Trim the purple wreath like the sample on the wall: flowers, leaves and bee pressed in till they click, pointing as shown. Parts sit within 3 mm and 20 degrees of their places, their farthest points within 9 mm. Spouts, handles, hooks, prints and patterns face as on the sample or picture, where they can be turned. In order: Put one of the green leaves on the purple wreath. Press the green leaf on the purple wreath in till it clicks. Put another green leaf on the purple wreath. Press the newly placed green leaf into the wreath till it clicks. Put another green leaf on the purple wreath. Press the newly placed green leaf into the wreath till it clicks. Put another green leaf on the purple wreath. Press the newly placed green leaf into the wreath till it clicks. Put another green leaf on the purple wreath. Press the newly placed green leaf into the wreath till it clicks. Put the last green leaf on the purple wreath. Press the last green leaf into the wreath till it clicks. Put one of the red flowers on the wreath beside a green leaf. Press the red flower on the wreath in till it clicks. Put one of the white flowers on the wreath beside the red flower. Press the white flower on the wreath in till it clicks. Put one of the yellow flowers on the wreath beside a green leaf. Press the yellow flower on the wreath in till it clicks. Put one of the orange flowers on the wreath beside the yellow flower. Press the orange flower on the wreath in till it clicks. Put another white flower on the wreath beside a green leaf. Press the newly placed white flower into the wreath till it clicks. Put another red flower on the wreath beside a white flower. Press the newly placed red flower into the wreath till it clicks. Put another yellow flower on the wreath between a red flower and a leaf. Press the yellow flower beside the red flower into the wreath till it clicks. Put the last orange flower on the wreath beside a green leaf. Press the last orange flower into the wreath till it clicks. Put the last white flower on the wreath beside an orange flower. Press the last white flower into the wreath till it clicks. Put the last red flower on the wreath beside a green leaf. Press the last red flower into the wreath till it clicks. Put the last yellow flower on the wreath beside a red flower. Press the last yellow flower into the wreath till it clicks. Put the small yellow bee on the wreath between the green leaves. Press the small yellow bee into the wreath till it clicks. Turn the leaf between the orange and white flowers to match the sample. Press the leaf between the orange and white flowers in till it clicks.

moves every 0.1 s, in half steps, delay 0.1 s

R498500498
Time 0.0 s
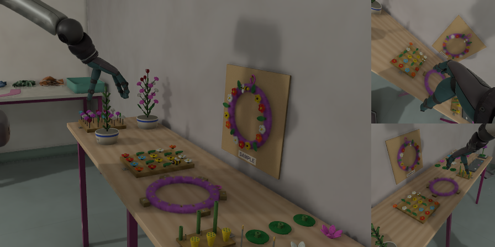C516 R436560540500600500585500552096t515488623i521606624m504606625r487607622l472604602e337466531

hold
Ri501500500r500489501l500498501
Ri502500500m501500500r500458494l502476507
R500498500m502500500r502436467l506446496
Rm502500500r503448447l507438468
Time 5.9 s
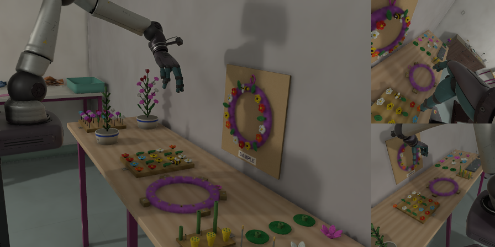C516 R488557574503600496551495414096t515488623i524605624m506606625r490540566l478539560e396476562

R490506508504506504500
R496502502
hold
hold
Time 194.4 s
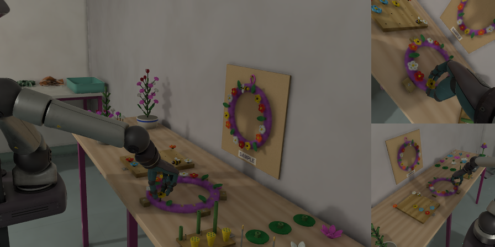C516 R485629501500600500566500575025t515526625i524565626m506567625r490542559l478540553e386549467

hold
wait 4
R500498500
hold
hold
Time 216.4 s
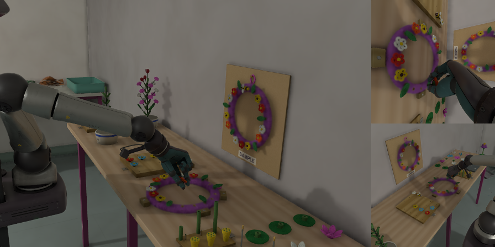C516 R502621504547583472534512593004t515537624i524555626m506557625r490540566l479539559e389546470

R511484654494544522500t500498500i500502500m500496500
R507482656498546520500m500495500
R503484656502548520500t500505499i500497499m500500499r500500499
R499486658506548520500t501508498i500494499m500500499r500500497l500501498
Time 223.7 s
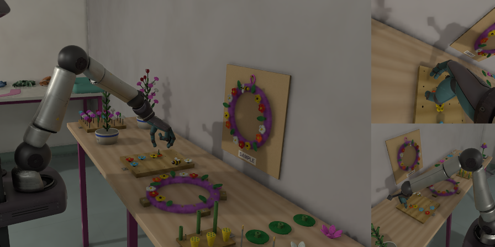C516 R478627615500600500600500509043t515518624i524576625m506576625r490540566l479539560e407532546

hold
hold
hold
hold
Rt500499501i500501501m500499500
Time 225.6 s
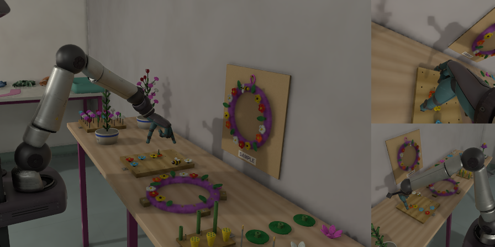C516 R478624615500600501600500509067t515491623i515602625m506543574r490540566l479539560e405531544

R491496468532516499500t500511491
R493498466532516499500t501512485i500492489
R493498466532518499500t501511486i501488482
R491498466532518499500t500504492i501489484
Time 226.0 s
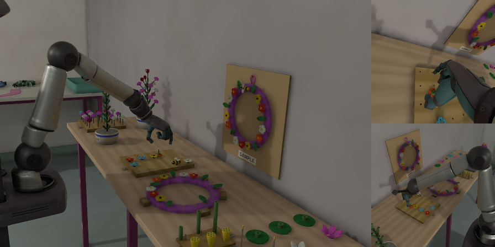C516 R477623611502599516600498501039t516511615i515588623m506543574r490540566l479539560e400528540

R491496468532516497500t499500498i500498496
R491498468532516497500t500505498i500499500m500500498r500501499l500500498
R491498468532516497500t500503499i500498499m500501500r500501500l500500499
R491498468532516499500t500501500i500498498
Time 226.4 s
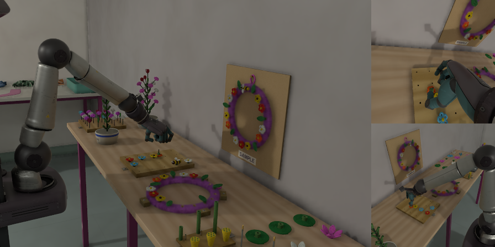C516 R476623607506594533600497491029t516516607i515579611m506543574r490540566l479539560e394527537

R491498468532516499500t500499500i500498498m500500501r500500501l500500501
R491498468532516499500t500502500r500499500l500501500
R491502470530516499500t501500500i500499499l500500501
R490512482524512498500
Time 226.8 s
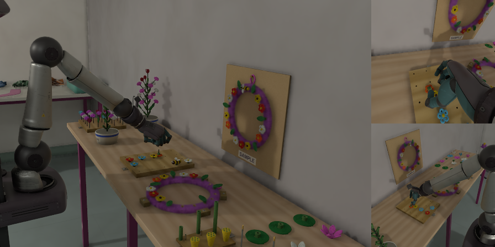C516 R475623603510588546599498483027t516518607i516576608m506544574r490541566l479539559e389525535

R492524494
R494532506
R498534510
R498526508
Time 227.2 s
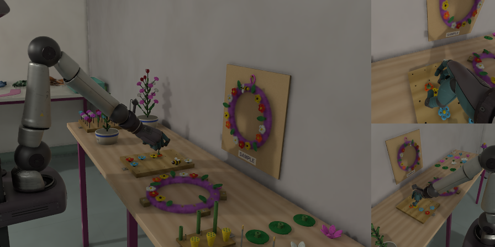C516 R474624601513582556597500477026t517518607i516575608m506543574r490540566l479539560e388525536

R498514504
hold
hold
hold
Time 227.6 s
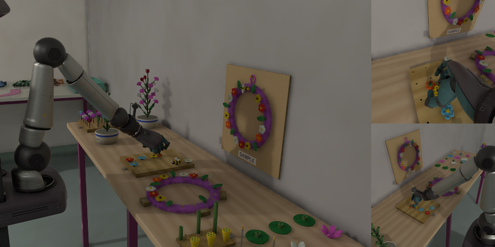C516 R474629602514582556597500477026t517518607i516575608m506543574r490540566l479539560e391526538

hold
R504514502e522504500
R510532504498500500500e550512495
R512542508e576518483
R510540508500500500500e578520476
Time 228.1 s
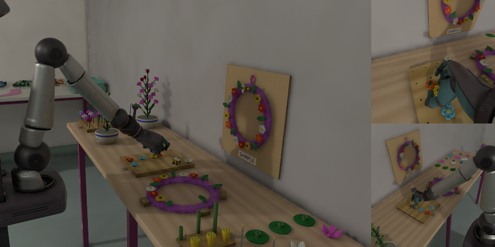C516 R474630603514582556597500477026t517518607i516575608m506543574r490540566l479539560e393526538

R506532508e573520473
R504526508e562520475
R502522508e552518479
Re536512487
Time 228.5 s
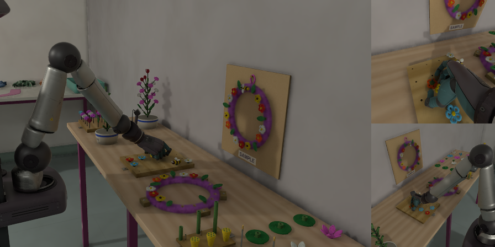C516 R476637604514582555597500477026t517518607i516575608m506543574r490540566l479539560e405530534

Rt500503500i500497500r500501501
Rt500505500i500495500
hold
Ri500495500
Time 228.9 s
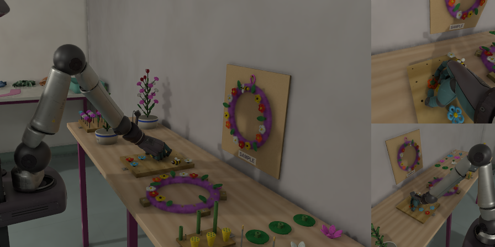C516 R476637604514582555597499477024t517519607i516574608m506543572r490540565l479539560e408531532

Ri500495500
Ri500495500
Rt501503500i501495500
Rt501504500i501495500
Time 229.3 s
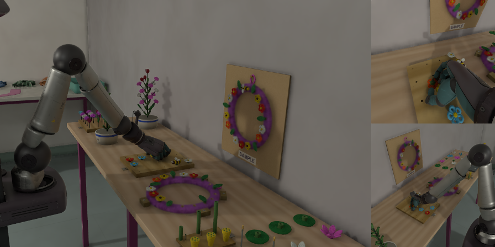C516 R476637604514582555597499477017t517523607i517568608m506543572r491540564l479539560e408531532

Rt500500499i500499499
Rt499503498i500497498m500500501r499500500l500500498
Rt500504498i501496498m500500497r499500497l501500497
hold
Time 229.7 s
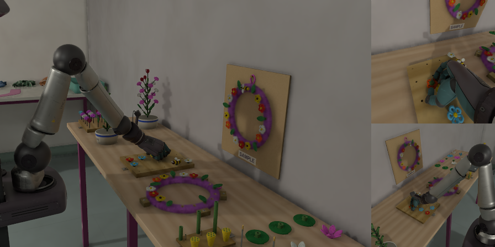C516 R476637604514582555597499477016t517524607i517566608m506543572r490541564l479539560e408531532

Rm500500497r500500497l501501497
Rm500500497r500501497
Rm500500497l500500498
Rm500500497r500501498l500500498
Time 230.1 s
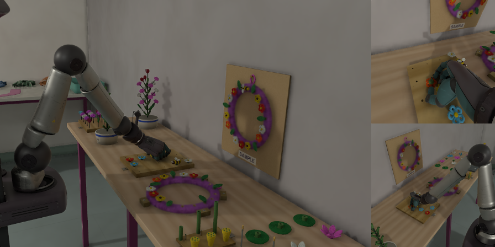C516 R476638605514582555597499477015t518525607i518566608m506544568r490541561l479539556e409531532

hold
hold
Rt499502499m500501499r500501499l500501498
hold
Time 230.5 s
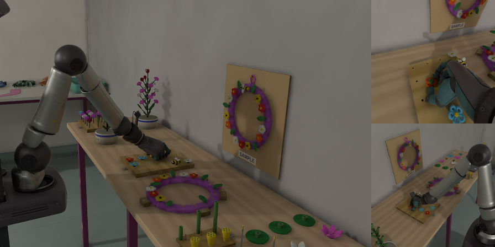C516 R476638605514582555597499477014t518526607i518566608m506544565r490542558l479540554e409531532

R500502504
R504500508e512506498
R506494512e512506496
R508486514e508504494
